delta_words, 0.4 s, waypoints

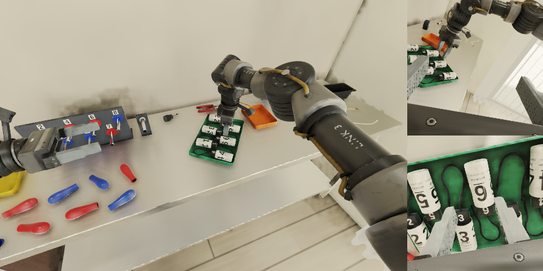R 103 527 603, 3 99 10, -28 10 -95, 47. L -261 298 313, 88 7 47, 47 -23 -85, 110. Camera 622, 0 69 73, 100 0 0

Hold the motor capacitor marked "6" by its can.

R left 2 down 9 near 1 tipaway 0 L right 0
